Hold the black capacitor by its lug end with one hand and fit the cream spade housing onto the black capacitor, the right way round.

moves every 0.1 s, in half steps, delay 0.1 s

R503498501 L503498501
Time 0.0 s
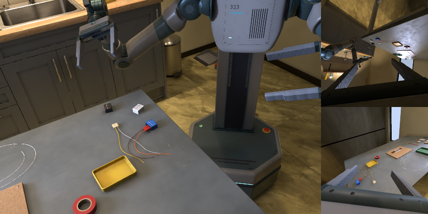C537 R434614473507541409405531506128e439661573 L563603414412532535476534409128e666635440

R507504496504498503500
R512514489507492505483
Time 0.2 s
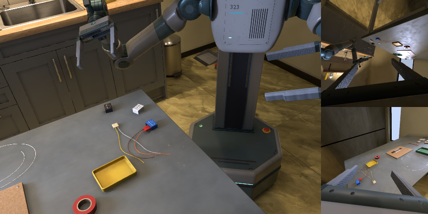C537 R434614473508542409405531506128e439660573 L563603414412532535476534409128e666635440

R521532475516484512500
R530550463526476518477
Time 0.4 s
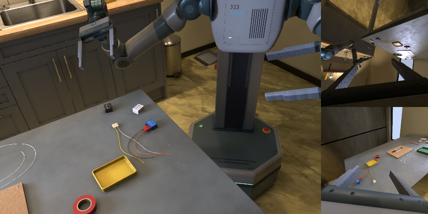C537 R435617471510545411404529504111e438659573 L563603414412532535476534409128e666635440

R539568450536468524500
R544582442543460529483
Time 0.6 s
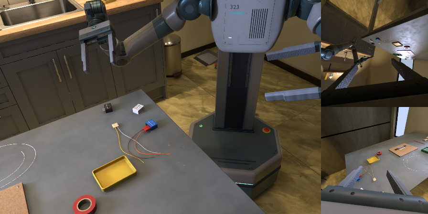C537 R438622467514554417403523498093e435654573 L563603414412532535476534409128e666635440

R540586444546458530500
R532580453543460529500
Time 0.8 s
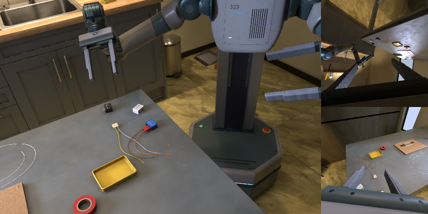C537 R442629461518565427402515489076e429645571 L563603414412532535476534409128e666635440

R523568463539464526483
R516558471536468524500
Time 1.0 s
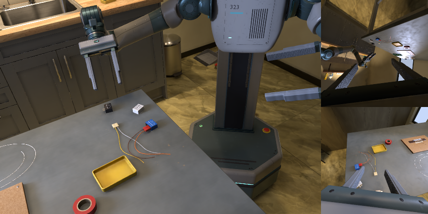C537 R444636458520575437403509479059e425634569 L563603413412532535476534409128e666635440

R508548477529472521500e469400455
R502544483526476518500e487458439
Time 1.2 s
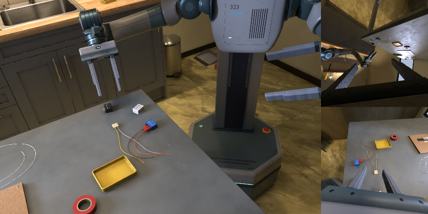C537 R445640455520582447404505472059e421624566 L563603414412532535476534409128e666635440

R499542482525476516483e500502420
R502554478526476518500e509528404
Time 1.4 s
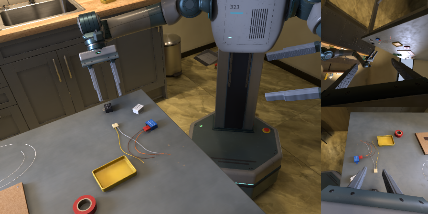C537 R445644454520587454406503465042e421623561 L563603414412532535476534409128e666635440

R504566473526476518500
R505572475522480515500
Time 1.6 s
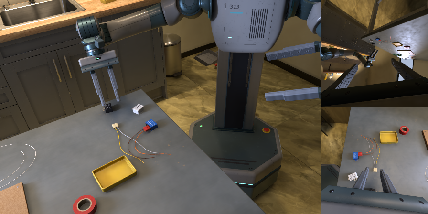C537 R445650452518591463409501459042e422626553 L563603414412532535476534409128e666635440

R506570478515486510500 L504498503
R506558485
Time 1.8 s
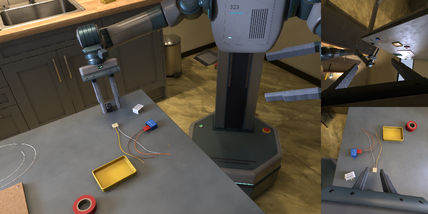C537 R445656450517593469411501454042e423628547 L563603413412532535476534409128e666635440

R504542491502498504500
R503524496
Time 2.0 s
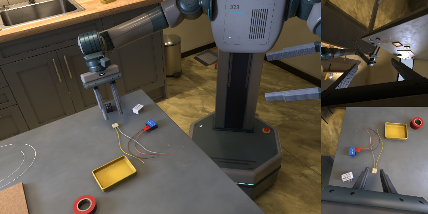C537 R445660449516594470412500453042e424630547 L563603414412532535476534409128e666635440

hold
R503502501
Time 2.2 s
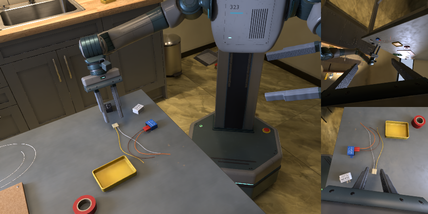C537 R445662448516594470412500453042e424631547 L563603414412532535476534409128e666635440

hold
hold
hold
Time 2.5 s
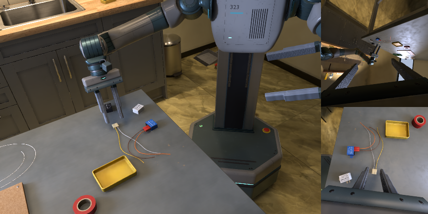C537 R445662448516594470411500454042e424631547 L563603414412532535476534409128e666635440

hold
R504494503
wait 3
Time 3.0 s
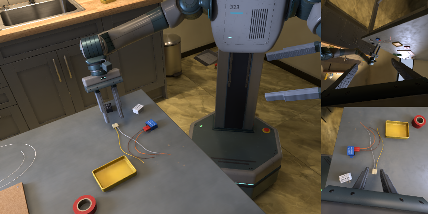C537 R445662448516594470411500454042e424631547 L563603414412532535476534409128e666635440

hold
R501506502501500502500
R500516500504500503500
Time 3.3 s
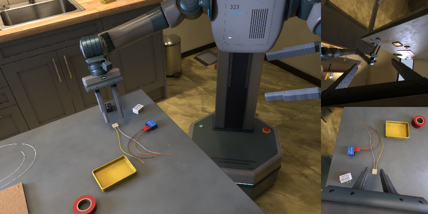C537 R445662448516594470411500454042e424631547 L563603414412532535476534409128e666635440

R500528500505502502500
R500534500505502502500
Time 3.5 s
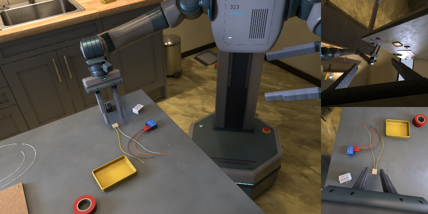C537 R445664448515595471411500454042e424632546 L563603414412532535476534409128e666635440

R500530500
R501522502
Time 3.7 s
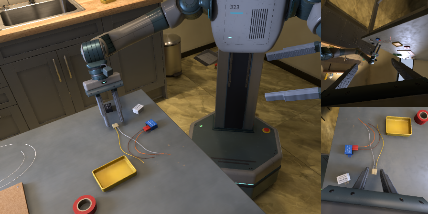C537 R445666448515595472411500454042e425632546 L563603414412532535476534409128e666635440

hold
R503504501
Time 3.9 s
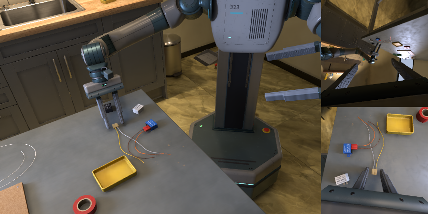C537 R445668448515595472411500454042e425633546 L563603414412532535476534409128e666635440

hold
R503498501500500500460
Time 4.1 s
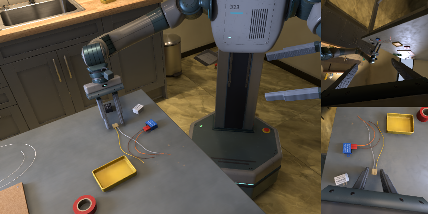C537 R445669448514595472411500454042e425633546 L563603414412532535476534409128e666635440

R501498502500500500460
R501498502500500500472
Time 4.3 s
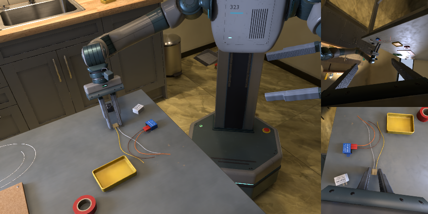C537 R445669448515595472411500454019e425633546 L563603414412532535476534409128e666635440

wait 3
R506490499
R512482493501504502500
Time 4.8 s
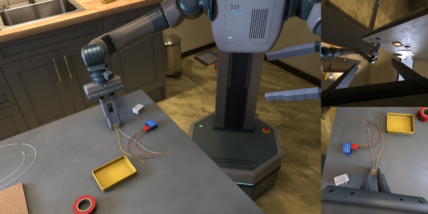C537 R445669448515595472411500454019e425633546 L563603414412532535476534409128e666635440

R532472476499512503500
R556466456498522501500
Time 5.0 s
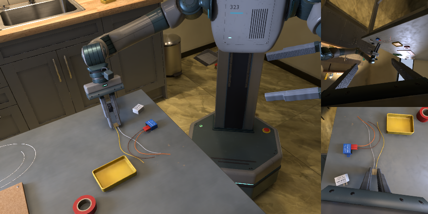C537 R446668447514595472411500455019e425633544 L563603414412532535476534409128e666635440

R582466437500534500500e530522404
R600470423500542500500e536510385
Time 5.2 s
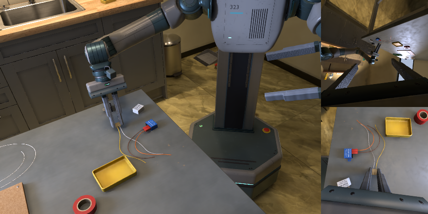C537 R450665443512595471408500462019e427635537 L563603414412532535476534409128e666635440

R615476422500546500500e537496380
R624482426498548501500e539486383
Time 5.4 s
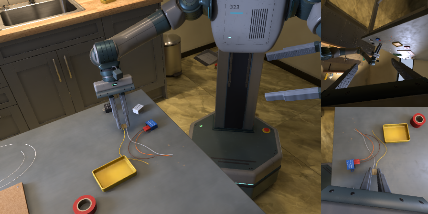C537 R459663437508595471404500473019e431635527 L563603414412532535476534409128e666635440

R629488435498550501500e539476388
R631494443497550499500e542464389
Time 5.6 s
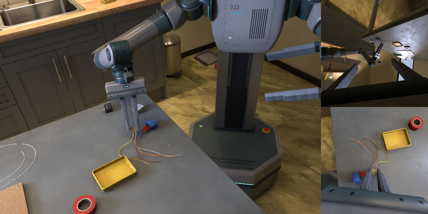C537 R469662430503595470401499487019e434634517 L563603414412532535476534409128e666635440

R629504453497550499500e548468392
R626512464497548499500e552468399
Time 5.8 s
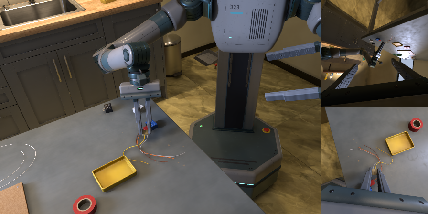C537 R480662426499595469400499502019e437630508 L563603414412532535476534409128e666635440

R621522476499546498500e555466404
R611526483499542498500e555470413
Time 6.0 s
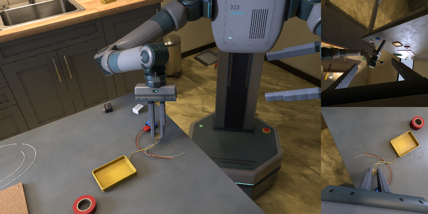C537 R490663422494595469401499516019e442628500 L563603414412532535476534409128e666635440

R590526490499534498500e547476431
R565524494500524500500e537488450
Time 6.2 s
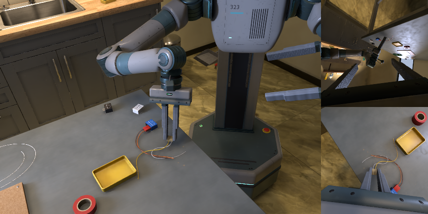C537 R497665421491595470403499525019e444626497 L563603414412532535476534409128e666635440

R536518499500514500500
R517514502500506500519
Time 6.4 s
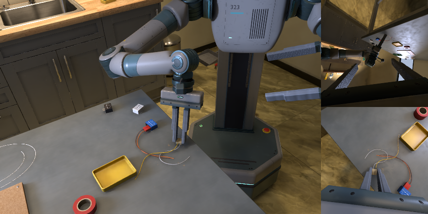C537 R505668420489595471406499534019e448625491 L563603414412532535476534409128e666635440

hold
hold
